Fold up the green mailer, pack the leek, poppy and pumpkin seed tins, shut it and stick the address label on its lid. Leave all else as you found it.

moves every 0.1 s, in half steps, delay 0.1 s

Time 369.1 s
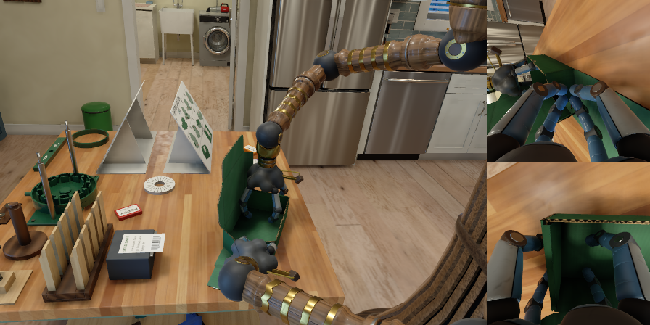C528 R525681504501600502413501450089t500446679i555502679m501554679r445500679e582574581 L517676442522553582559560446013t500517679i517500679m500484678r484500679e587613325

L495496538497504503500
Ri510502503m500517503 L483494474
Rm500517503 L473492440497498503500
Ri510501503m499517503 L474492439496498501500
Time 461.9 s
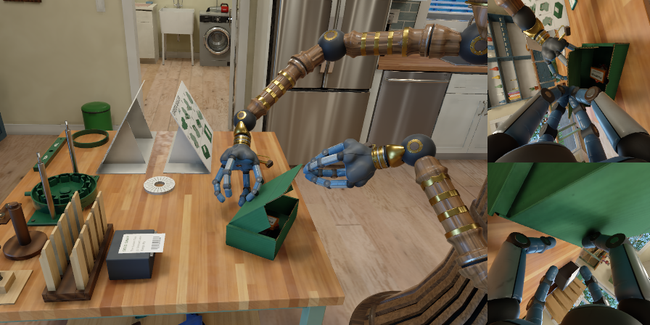C528 R501661491492562422457428447075t500453679i547500679m500547679r453500679e584555581 L555625474420547537560563550002t500511680i511500682m500489681r489500681e648640363

Ri501498501 L499500501m499509495
L487506510500498500500
L474512517500496500500r509501496
L473512515t500495496r508501495
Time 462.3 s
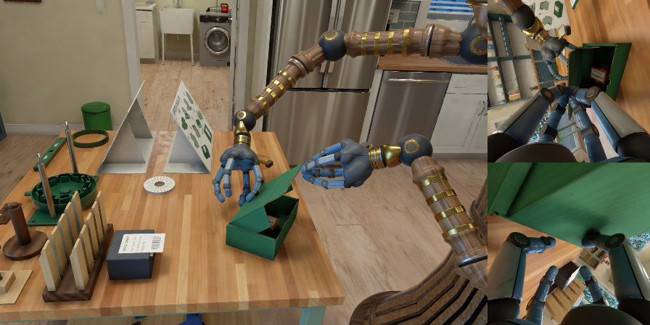C528 R502661491492562422457428446075t500453679i547500679m500547679r453500679e584555581 L553626476420547537559562551002t500511680i511500681m500489681r489500681e648641364

L481512510m499508495
Ri501498500 L493512501i492499495
L501516499i492499495
L504520496t500492496i488499493m500512493r512501493
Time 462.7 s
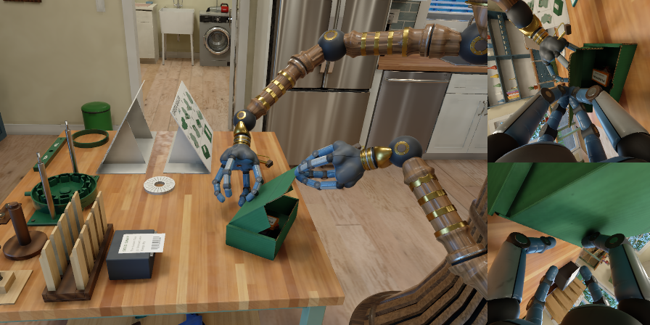C528 R502661491492562422456428447075t500453679i547500679m500547679r453500679e584555581 L549629478419547536559563551001t500511679i509501680m498490680r489500680e647642368

L507522496t500491496i487499493m501513493r514501493
Ri503498500 L509524494t500490495i486499492m501514492r515501492
L509526494t500489494i484499491m501515491r516500491e492488474
Ri504498501 L509526494501500501500t500489494i483499491m501517491r517501491e485482467
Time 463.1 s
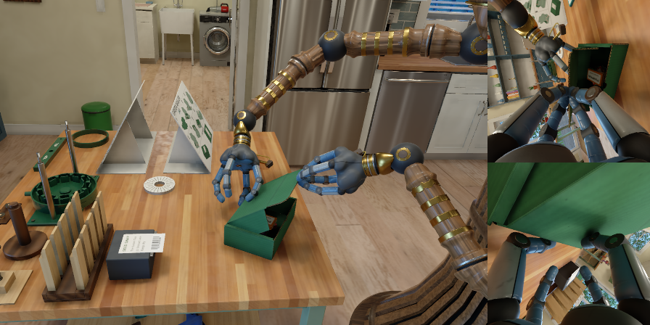C528 R501661491492562422457427446075t500453679i546500678m500547679r453500679e584556581 L551634476419546536559563551000t500510679i509501680m498491680r490500680e647640362

L507528496501500504500t500487494i481499490m502518490r519500490e488480464
Ri503499501 L507530496503500506500t500487493i480499489m502520489r520500489e491480467
L507532496503500509500t500486492i479499487m502521487r521500487e492480466
Ri501500500 L504540496505500514500t500486491i478499486m502522486r522501486e492476463
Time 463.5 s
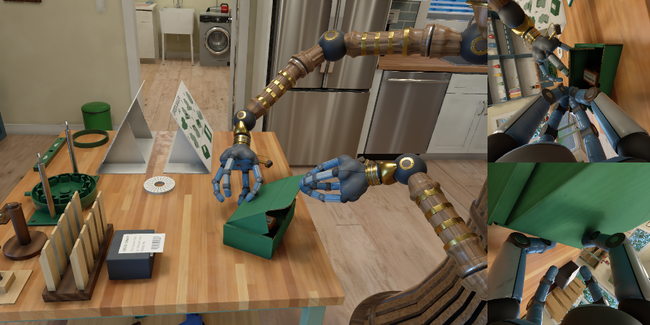C528 R501661491492562422457427446074t500454679i548499679m500547679r453500679e584555581 L553638476417542537556564553000t500509680i509501681m499491680r490499680e646636356

Rt500498501i500501500 L500550497510500521500t500485491i477499485m502523485r523501485e492476463
Ri498501500 L494554500510500524500t500484490i476499484m501524484r524501484e491482473
Ri498501500 L487556504510500521500t500484490i475499483m501525483r525501483e483488488
Rt500497501 L479552510t500483489i474499482m501527482r526501482e469492502
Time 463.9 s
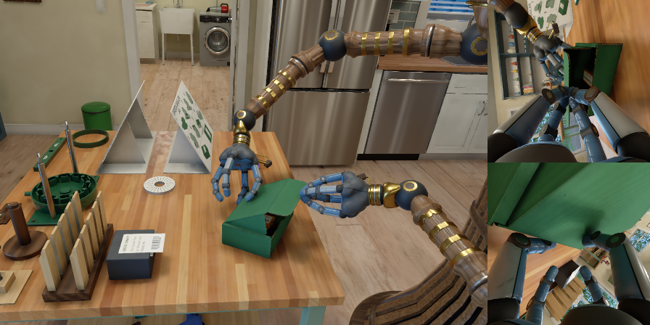C528 R500661492491563423458427446074t500454679i548500679m500547679r453500679e584555581 L554647475412526539546568557000t500509679i509501680m499491680r490500680e645631348

L473546512500502500500t500482489i473499482m501527482r528500482e469500514
L469536514493502487500t500481488i471499481m501528481r529500481e470506521
Rt500497501 L467528515489500477500t500479487i470499480m501529480r530499480e463506528
L470518512488498470500t500478486i469499479m501530479r532499478
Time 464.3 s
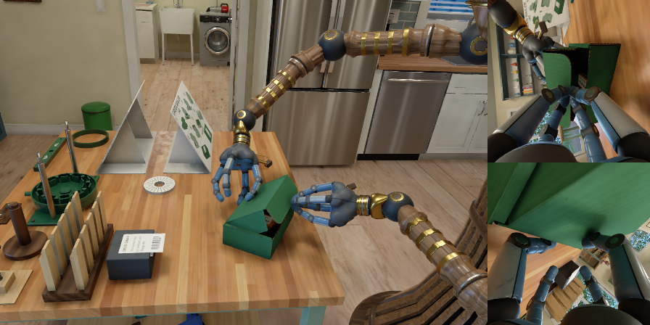C528 R501661492492563422458427446074t500454679i547501679m500547679r453500679e584555581 L548656478413529539548567556000t500510680i509501680m499491680r489501681e640631350

L476508510486500469500t500478486i468499477m501532478r533499477
Rt500497500 L487502507490502479500t500477485i467500475m501533476r533499476
Rt500496500 L497500503t500476484i466500474m501534475r534499475
Ri501499500 Li465500474m501535474r535500474
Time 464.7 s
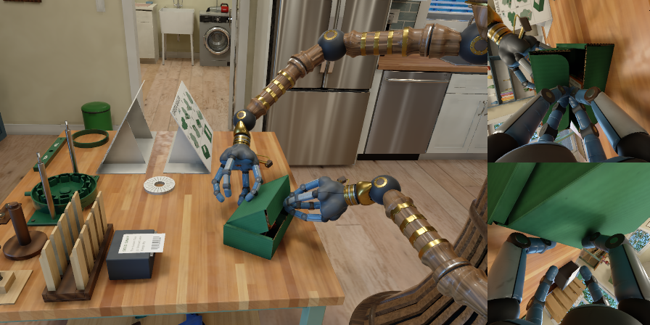C528 R501661491492562422457427446075t500453678i547500679m500547679r453500679e584555581 L544659480420547536559562551000t500510680i509500680m499491680r490500681e631631354

Lt500475483i464500473m501536473r536500473
Rt500497501 Li463500472m501537472r537500472
Lm500537472
L503498500t500480486i470499478m500530478r530500478
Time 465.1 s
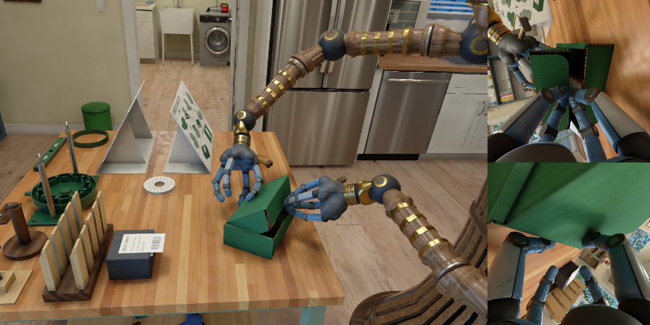C528 R501661491492562422457427446075t500452678i547500679m500547679r453500679e584555581 L544658479420547536559562551000t500509680i509500680m499491680r490500680e631631354

L526486489497498497500t500487489i478499483m499522483r522501483
Rt500497502 L558466474494498491500t500509498i506498497m499497494r498501493
L558440474t500526500i526499499m498474500r475501499
L537418484499500501500t500528501i528498502m498469501r473501502
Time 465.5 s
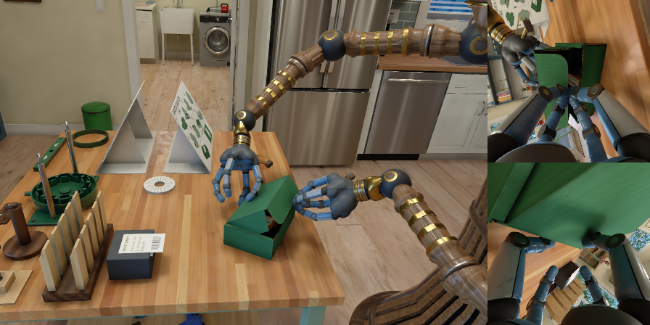C528 R501662491492562422457428446077t500451680i547500679m500547679r453500679e584555581 L552654476421551535561561550005t500514677i511500678m499489677r488501677e632630352

L503410500503500506500t500522501i527500502m499473503r474500503
Rt500501500 L473410512504500507500i514500501m501486501
Rt500501499i501498500 L471436514i505501499m501495500r495499499
Rt500502499 L489472505m501499500
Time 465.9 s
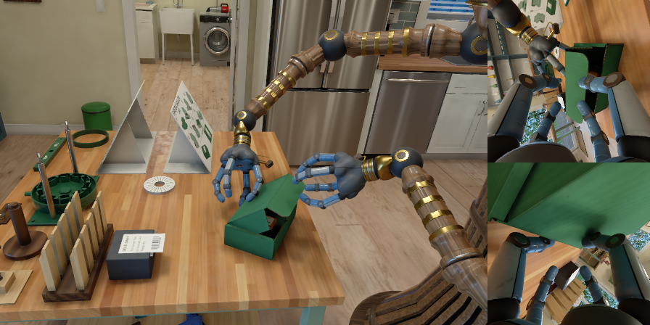C528 R501661491492562422457428446077t500450680i547500679m500547679r453500679e584555581 L550635476420548536560562551060t500540679i540499680m498460679r461502679e630630353

Rt500502499 Lt500499500r500499500
L504498499m501501500
hold
Lt500499500i499500500m501501500r501499500
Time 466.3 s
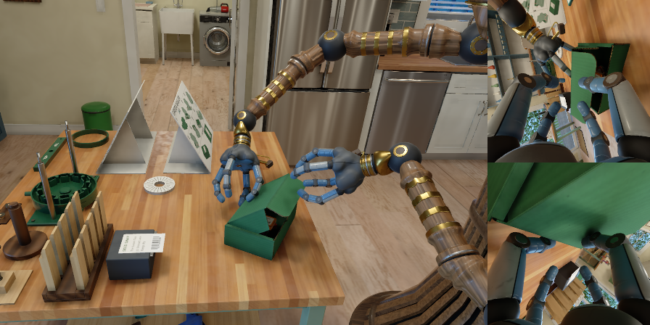C528 R501661491492562422457428446075t500452679i547500678m500547679r453500679e584555581 L550633477419547536559562551059t500539679i540500679m499460679r460501679e629630355

L496506501
L482526507
L473542512500500503500e493502507
L477544511
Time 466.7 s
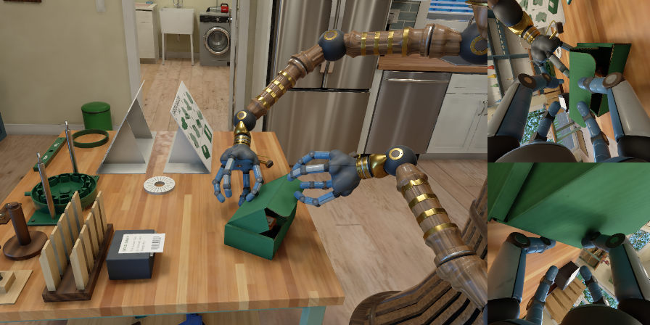C528 R501661491492562422457428446075t500452679i547500678m500547679r453500679e584555581 L546639478419547536559563551058t500538678i539500679m500461679r461500679e628631356

Ri501499501 L486536508
L486530505501500504500
Ri501499501 L483528508503500506500t500502501
L477524511
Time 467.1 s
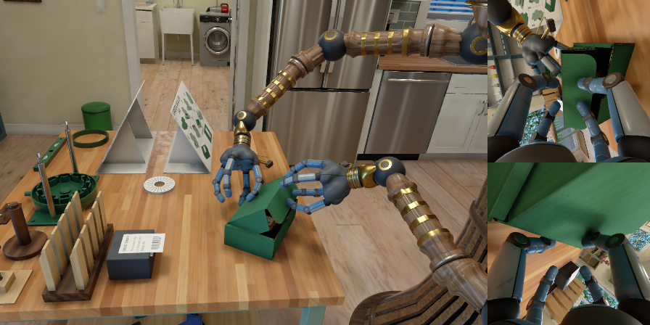C528 R502661491492562422457428446075t500452679i547500679m500547679r453500679e584555581 L543645480418545536557564552057t500537678i539500679m500461679r462500679e629631356

L474522511500502500500
L482526507496502493500t500502501
Ri502499500 L490530504495500486500r497501501
Ri501500500 L496532501490500479500t500499500i500501500
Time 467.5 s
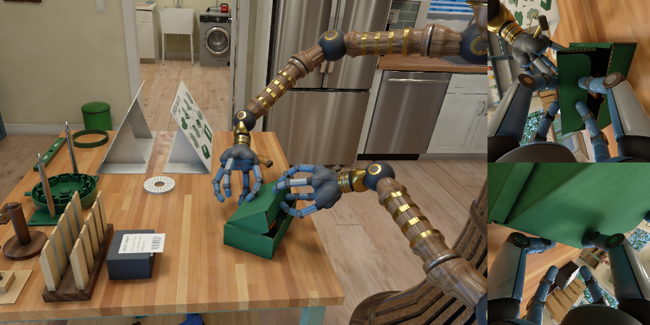C528 R501662491492562422457428446075t500453679i548499679m500547679r453500679e584555581 L538651482420549535560562551059t500540679i539499679m500461679r463500678e627632359

Ri500501500 L501530499488500473500t500499500r496501502
L507522499488500470500m499501500
L509514497488500473500i499502500e464496523
L507508499493502484500m499502499
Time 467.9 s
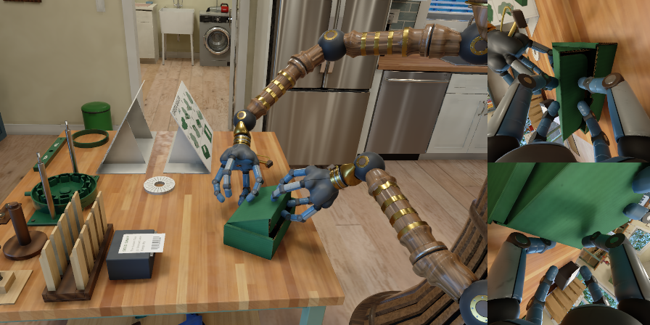C528 R501662491492562422457428446075t500453679i548500679m500547679r453500679e584555581 L539657481431565530571554546059t500539679i539499679m500460679r460502679e623633363

hold
Rt500499500 L503500500499500499500t500500499r501498500
Lr502497500
hold
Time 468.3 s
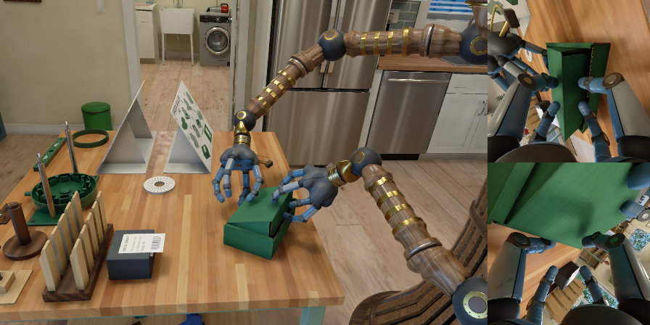C528 R501661491492562422457428446075t500453679i548500679m500547679r453500679e584555581 L540658481434569529573551545059t500539679i539499679m500460679r459502680e620632365

Li498503499m499503499r503496499
L501500499499500496500
L501500499492500483500r504495498
L506502497488500473500m498503499
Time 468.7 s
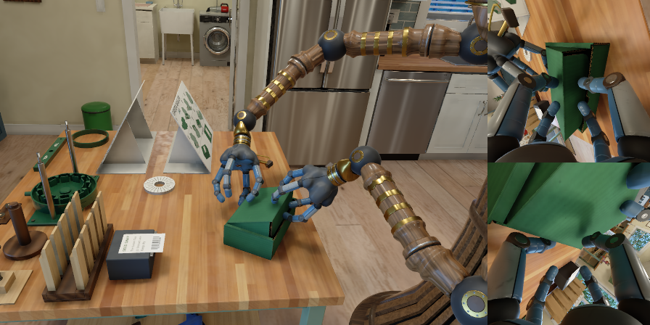C528 R501661491492562422457427446075t500453679i548500679m500547679r453500679e584555581 L540658481436572528575549545058t500539678i539500679m501461679r459501680e620632365

L509504497486502469500r504496499
L513510496486502471500
L514516495489500477500r502500500
L514524495493500484500m499502500r499502500e486496511
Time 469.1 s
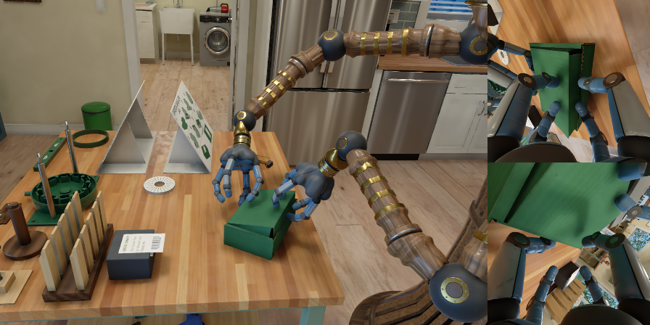C528 R501662491492562422457428446075t500453679i548500679m500547679r453500679e584555581 L542660480453586521584537540057t500539678i539501679m500462678r463497679e612631373

L513528496496500493500r498503500e499498501
L509528494497500497500i498501500e507502499
L507526496m499501500e509504497
L506518497
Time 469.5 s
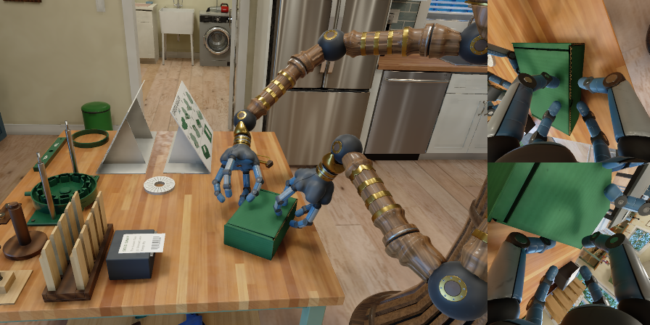C528 R502661491492562422457427446075t500452679i548500679m500547679r453500679e584555581 L544666479458589518586533539056t500539678i539501679m500463679r461500679e612631374

hold
L501506499i498501500m499500500
Lm499500500
Lm500499500
R500492506501498501500t500504500i494500500m500495500r504500500 L503494494
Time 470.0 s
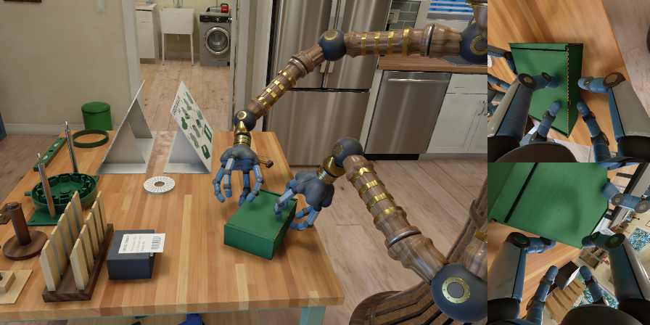C528 R502661491492562422457427446075t500453679i548500679m500547679r453500679e584555581 L545667479457588519586533539057t500539678i539500679m500462679r461500679e613632373

R495476521506494503500t500510500i489500500m500490500r510500500 L504466485500498500500
R501464533513488504500t500512500i487500499m500488500r512500500 L499440467501496507500
R519464534521482507500t500512500i486500499m500487500r512500500e494442500 L482436445503494514500i501499500e505484456
R536470529525478509500t500501500i496500499m500497499r503500499e499440504 L463444430505492520500e512482444
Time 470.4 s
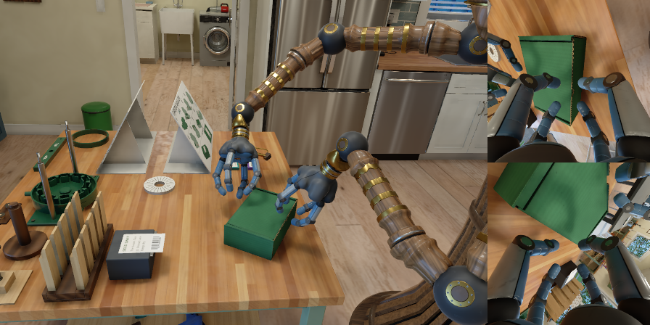C528 R502657496495567426462430439055t500463679i537500679m500538679r462500679e583550582 L544659474454587519584536541058t500539678i537501679m500462679r461500679e614631371

R539472529527476507500t500505498i491500497m500491497r509500497e501442504 L442456431507492521500e516484448
R541474530527476507500t500504500i497500500m500496500r504500500e501444501 L425468439505492520500e512486461
R539474532527476507500t500504499i495500499m500494499r505500499e503444500 L413482451507492518500e506488475
R541474530527476507500t500507497i490500496m500489496r510500496e503444497 L406492460507492518500e499492484
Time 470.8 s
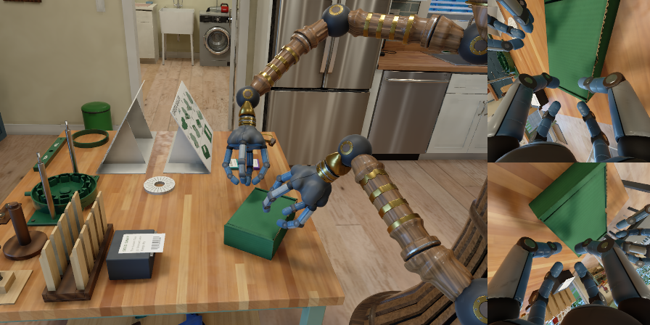C528 R510652504502580440479442421042t500469678i529500678m500530678r470500678e584535584 L529650460441578519575546548058t500539678i538500679m500462679r461500679e617628360

R541472530527476507500t500501501i501500501m500500501r500500501e504446496 L404498465505492520500e496492493
R535476525523480506500t500503500i497500499m500496499r504500499e504460499 L404500467505492520500e493494498
R521486513513488502500t500496502i506500503m500506503r495500503 L404500467505492520500e491496503
Rt500499501 L403502469505492520500e489498505
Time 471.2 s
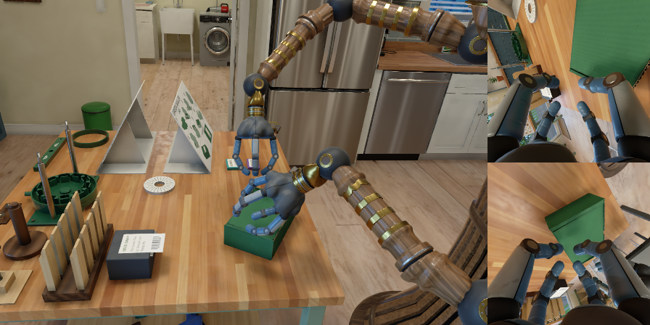C528 R518647510505590456495456410034t500472678i526500677m500526677r474500677e587521585 L504649451428567518564554555058t500539678i538500679m500462679r461500679e616625357

L402502467505492520500e486496508
R501500499500500500500 L402500467505494520500e483496511
L404500467507494521500e481496515
R503498500 L406500469507492521500e477498519
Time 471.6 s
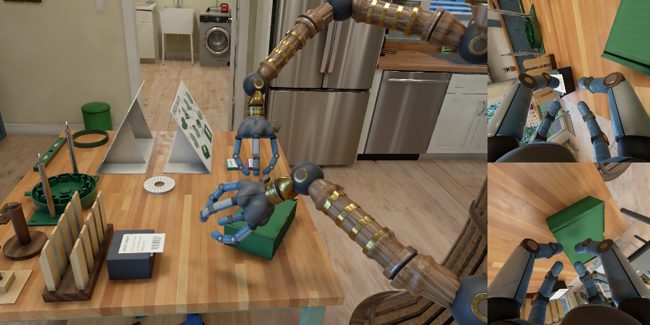C528 R518647510506590456495456410039t500471679i530500679m500530679r470500679e586521585 L484650445420558516555559559058t500539678i538500679m500462679r461500679e613624358

L404500470505492520500e473496524
L420500475505494517500e473496524
L459500487e486498514
L492498497
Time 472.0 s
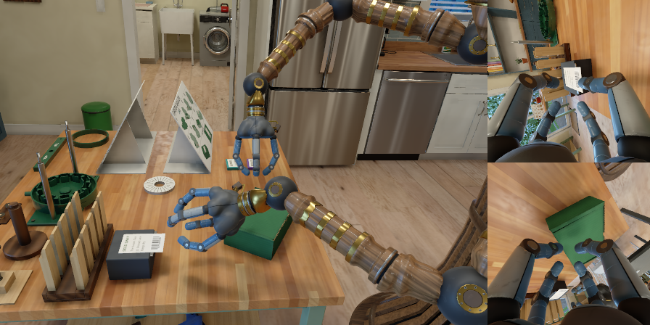C528 R518647510506590456495456410039t500471679i530500679m500530679r470500679e586521585 L465650439413548514545562564058t500539678i538500679m500462679r461500679e608623362

L504498501
hold
hold
hold
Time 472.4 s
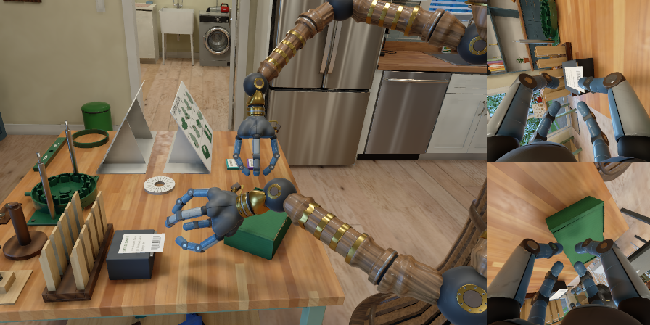C528 R518647510506590456495456410039t500471679i530500679m500530679r470500679e586521585 L465650439413547514544562564058t500539678i538500679m500462679r461500679e608624362

hold
L501498501
hold
hold
L496526501501500510500t500499500i498500500m500501500r501500500
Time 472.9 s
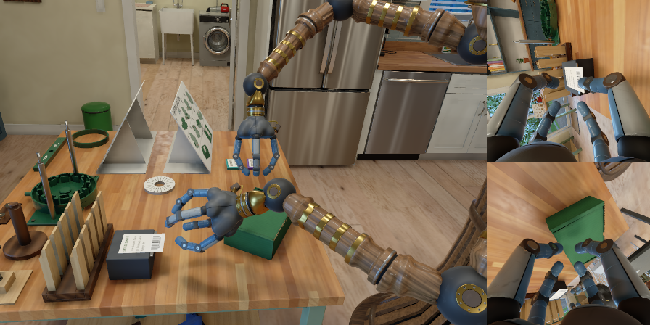C528 R518647510506590456495456410039t500471679i530500679m500530679r470500679e586521585 L465650439413547514544562564058t500539678i538500679m500462679r461500679e608624363

L489554500503500517500t500494500i493500500m500507500r507500500
L489566503503500520500t500489500i489500500m500511500r511500500e532542547
L486562503503500520500t500489500i495500500m500510500r511500500
L479552504503502514500t500496500i494500500m500505500r505500500
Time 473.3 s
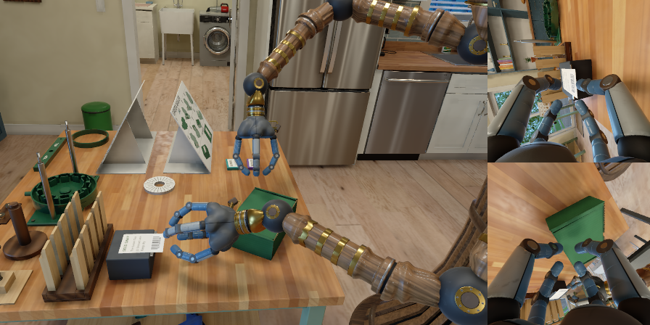C528 R518647510506590456495456410039t500471679i530500679m500530679r470500679e586521585 L462660439408536515537566565043t500531679i531500679m500469679r468500679e613630369

L469538505501500510500t500499499i495500498m500504498r503500498
L460520505t500493496i485500494m500512494r512500494
L460510508t500498500i497500499m500503499r503500499
L475500502t500494498i491500496m500509496r510500496
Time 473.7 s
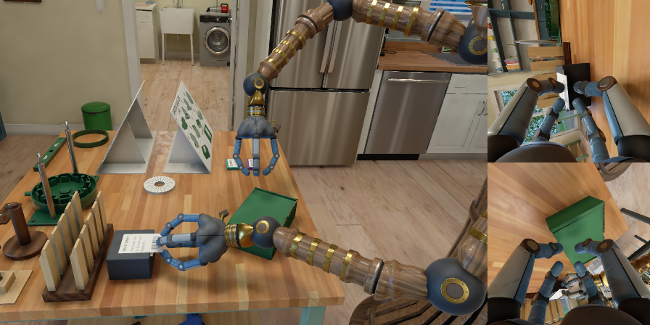C528 R518647510506590456495456410039t500471679i530500679m500530679r470500679e586521585 L454668440406531515533568566027t500525676i522500676m500478676r477500676e612633378

Lt500490495i486500492m500515492r515500492
Lt500502502i505500503m500495503r495500503
Li510500506m500490506
Lt500507505m500487507r487500507
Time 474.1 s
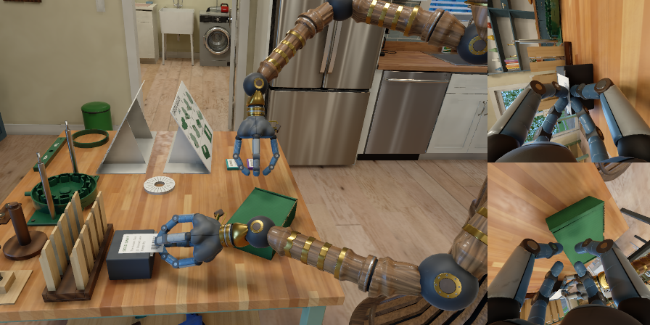C528 R518647510506590456495456410039t500471679i530500679m500530679r470500679e586521585 L452668441406531515533568566025t500524678i521500677m500479677r478500676e609632380

Lt500498501i505500502
Lt500495500m500498500r498500501
Lt500495500
Lt500495500
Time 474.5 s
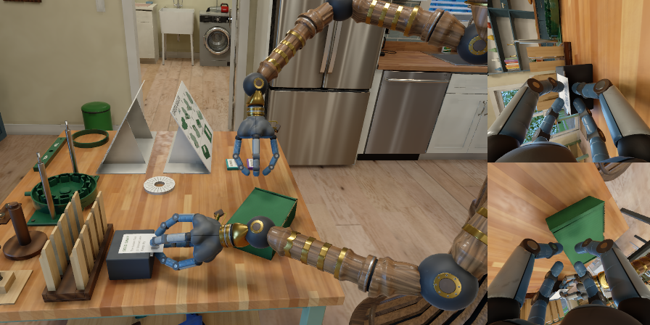C528 R518647510506590456495456410039t500471679i530500679m500530679r470500679e586521585 L452668441406531515533568566028t500521679i526500679m500473679r473500679e609632380

Lt500495500
Lt500495500
Lt500495500
Lt500495500
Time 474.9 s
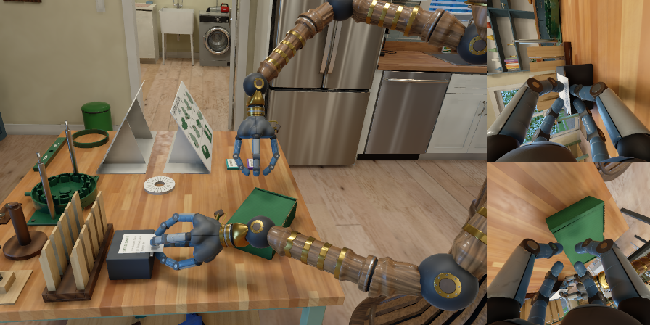C528 R518647510506590456495456410039t500471679i530500679m500530679r470500679e586521585 L452668441406531515533568566022t500515679i526500679m500473679r473500679e609632380

Lt500495500
Lt500495500
Lt500495500
Lt500499499i498500499m500502499r503500499
